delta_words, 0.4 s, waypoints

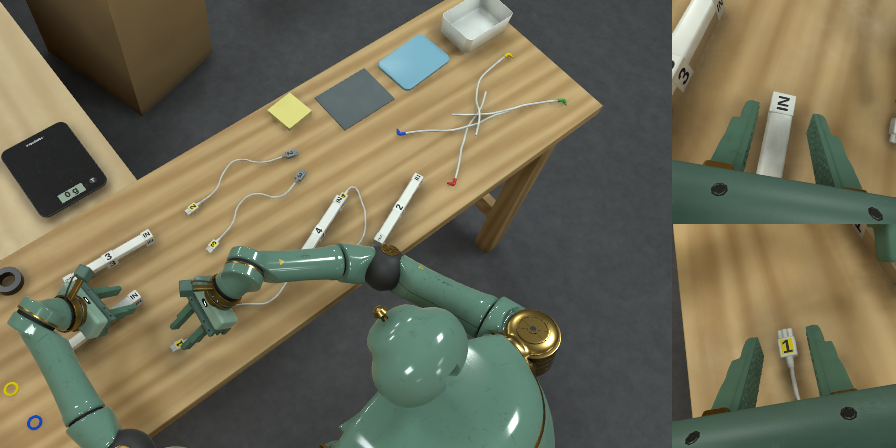R -227 1366 462, -61 70 -38, -53 0 85, 37. L -353 1362 529, 50 73 47, 69 0 -73, 42. Camera 1414, 5 88 46, 100 -6 0

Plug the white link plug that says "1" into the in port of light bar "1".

R left 4 down 33 near 4 tipaway 0 L right 4 down 27 away 7 tipaway 0
